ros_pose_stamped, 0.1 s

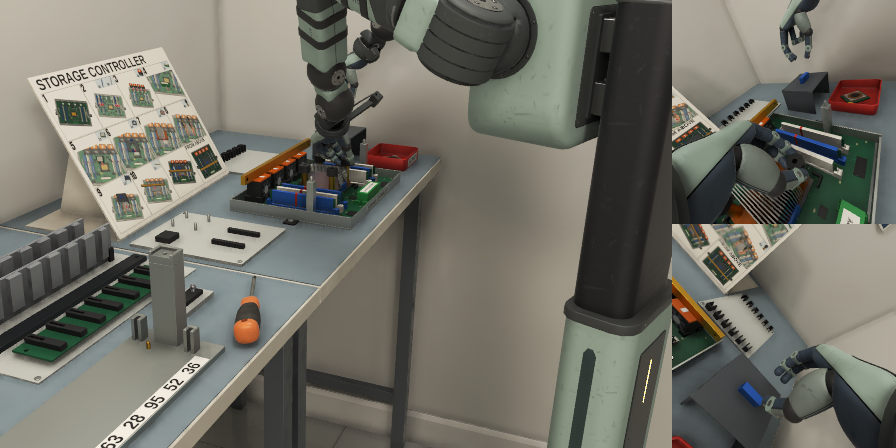R 673 -251 133, 1 0 -100, 94 35 1, 28, tips 12 19 104, 20 60 105, 5 59 105, -8 34 56. L 509 -70 62, -10 -49 -87, -98 21 0, 15, tips 17 -20 105, 19 -50 106, 4 -45 104, -8 -34 49. Base. Camera -434 1052 481, 61 -71 -36, -75 -66 2
right_pose: {position: {x: 0.6729, y: -0.2505, z: 0.1335}, orientation: {x: 0.572, y: 0.820, z: 0.003, w: 0.003}}
right_gripper: {position: 0.0277}
right_thumb: {thumb_x: 0.0125, thumb_y: 0.0192, thumb_z: 0.1042}
right_index: {index_x: 0.0198, index_y: 0.0596, index_z: 0.1052}
right_middle: {middle_x: 0.0051, middle_y: 0.0593, middle_z: 0.1051}
right_ring: {ring_x: -0.0082, ring_y: 0.0335, ring_z: 0.0560}
left_pose: {position: {x: 0.5089, y: -0.0703, z: 0.0624}, orientation: {x: 0.608, y: -0.751, z: 0.162, w: 0.199}}
left_gripper: {position: 0.0150}
left_thumb: {thumb_x: 0.0169, thumb_y: -0.0198, thumb_z: 0.1047}
left_index: {index_x: 0.0194, index_y: -0.0501, index_z: 0.1058}
left_middle: {middle_x: 0.0040, middle_y: -0.0448, middle_z: 0.1042}
left_ring: {ring_x: -0.0083, ring_y: -0.0342, ring_z: 0.0487}
base: {forward: 0.0000, left: 0.0000, turn_left: 0.000}

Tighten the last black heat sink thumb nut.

right_pose: {position: {x: 0.6728, y: -0.2507, z: 0.1334}, orientation: {x: 0.572, y: 0.820, z: 0.003, w: 0.003}}
right_gripper: {position: 0.0280}
right_thumb: {thumb_x: 0.0125, thumb_y: 0.0191, thumb_z: 0.1042}
right_index: {index_x: 0.0198, index_y: 0.0603, index_z: 0.1051}
right_middle: {middle_x: 0.0051, middle_y: 0.0594, middle_z: 0.1050}
right_ring: {ring_x: -0.0082, ring_y: 0.0335, ring_z: 0.0563}
left_pose: {position: {x: 0.5078, y: -0.0710, z: 0.0629}, orientation: {x: 0.608, y: -0.751, z: 0.161, w: 0.201}}
left_gripper: {position: 0.0154}
left_thumb: {thumb_x: 0.0169, thumb_y: -0.0189, thumb_z: 0.1035}
left_index: {index_x: 0.0195, index_y: -0.0515, index_z: 0.1048}
left_middle: {middle_x: 0.0041, middle_y: -0.0461, middle_z: 0.1032}
left_ring: {ring_x: -0.0084, ring_y: -0.0340, ring_z: 0.0490}
base: {forward: -0.0002, left: -0.0001, turn_left: 0.000}
